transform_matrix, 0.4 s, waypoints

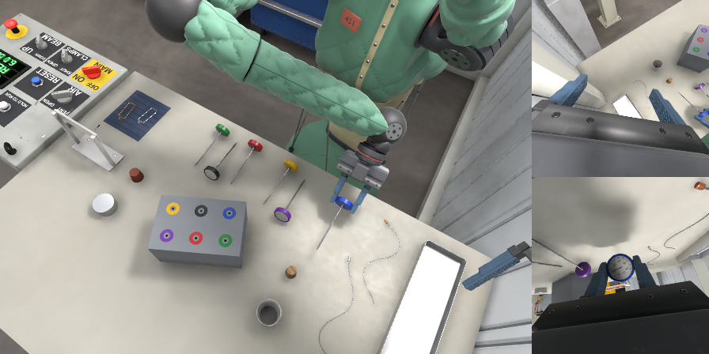R 533 254 66, 68 13 -72, -17 99 2, 43. L 689 538 372, 71 -21 -67, -51 -81 -28, 110. Camera 932 337 834, -37 -31 -88, -67 74 2
right matrix: -0.711 -0.169 0.683 0.533 -0.108 0.985 0.131 0.254 -0.695 0.019 -0.719 0.066; gripper: 0.043
left matrix: 0.488 -0.507 0.710 0.689 -0.542 -0.814 -0.209 0.538 0.684 -0.283 -0.673 0.372; gripper: 0.110

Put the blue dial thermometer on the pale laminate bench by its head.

right matrix: -0.708 -0.185 0.682 0.531 -0.133 0.983 0.129 0.255 -0.694 0.001 -0.720 0.023; gripper: 0.034
left matrix: 0.488 -0.507 0.711 0.689 -0.543 -0.814 -0.208 0.538 0.684 -0.284 -0.672 0.372
